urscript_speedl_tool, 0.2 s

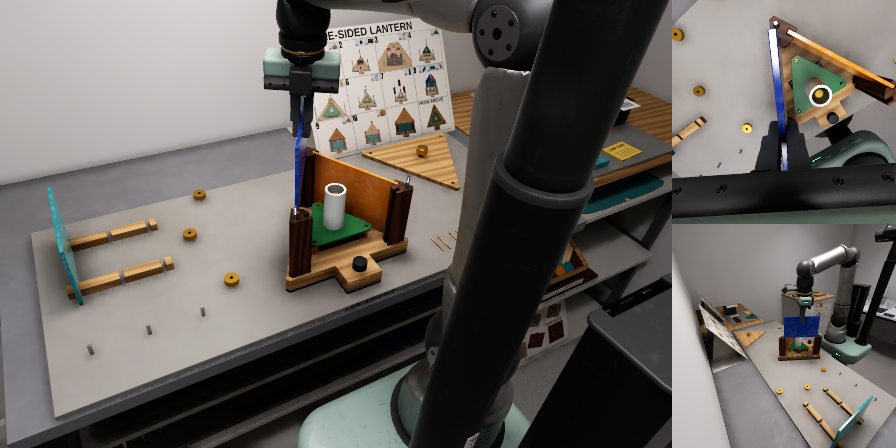R -32 397 727, 0 100 0, 100 0 -2, 6. Base. Camera 660, 4 63 77, 100 -6 0

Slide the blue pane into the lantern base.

speedl(in_tool([0.000, 0.000, 0.025, 0.00, 0.00, 0.00]), a=5)
rq_move(255)
set_base([0.000, 0.000, 0.00])
